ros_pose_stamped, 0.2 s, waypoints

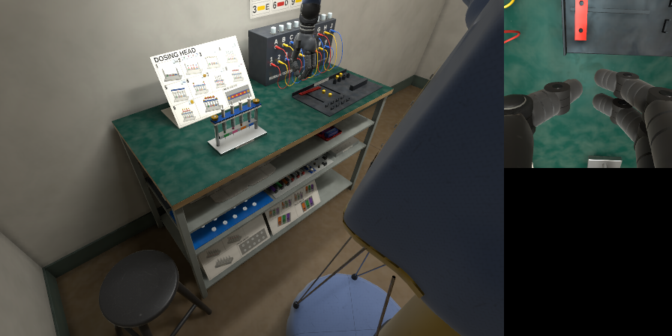R 764 -416 942, 0 6 -100, -100 7 1, 12, tips 0 -18 177, 15 16 178, -15 17 178. Base. Camera 26 554 1474, 54 -49 -68, -67 -74 -1
pose: {position: {x: 0.7637, y: -0.4155, z: 0.9416}, orientation: {x: -0.681, y: 0.731, z: 0.024, w: 0.020}}
gripper: {position: 0.0117}
thumb: {thumb_x: 0.0000, thumb_y: -0.0177, thumb_z: 0.1770}
index: {index_x: 0.0152, index_y: 0.0163, index_z: 0.1779}
middle: {middle_x: -0.0152, middle_y: 0.0166, middle_z: 0.1781}
base: {forward: 0.0000, left: 0.0000, turn_left: 0.000}

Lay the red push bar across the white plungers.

pose: {position: {x: 0.7656, y: -0.4642, z: 0.9238}, orientation: {x: -0.681, y: 0.731, z: 0.024, w: 0.020}}
gripper: {position: 0.0116}
thumb: {thumb_x: 0.0000, thumb_y: -0.0178, thumb_z: 0.1770}
index: {index_x: 0.0152, index_y: 0.0158, index_z: 0.1780}
middle: {middle_x: -0.0152, middle_y: 0.0161, middle_z: 0.1781}
